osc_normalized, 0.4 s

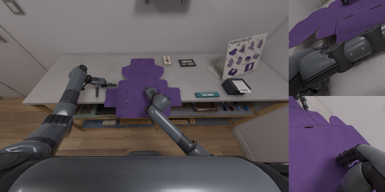R 519 -33 821, 27 2 -96, 90 36 26, 96, tips 17 -14 122, 29 106 123, 6 107 125, -18 107 121. L 620 323 788, 3 -6 -100, -40 92 -7, 71, tips 125 -5 34, 34 -144 95, 6 -40 65, -13 -37 60. Base. Head 0 55. Camera 121 0 1406, 57 0 -82, 0 -100 0

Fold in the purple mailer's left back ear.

[-0.014, 0.001, 0.007, -0.003, -0.150, -0.003, -1.00, 0.005, 0.006, 0.004, 0.000, 0.000, 0.000, 0.000, 0.000, 0.000, 0.000, 0.000, 0.000, 0.001, -0.112, 0.002, -0.007, -0.001, 0.000, -0.47, 0.000, 0.000, 0.000, 0.000, 0.000, 0.000, 0.000, 0.000, 0.000, 0.000, 0.000, 0.000, 0.000, 0.000, 0.000, 0.000, 0.000]
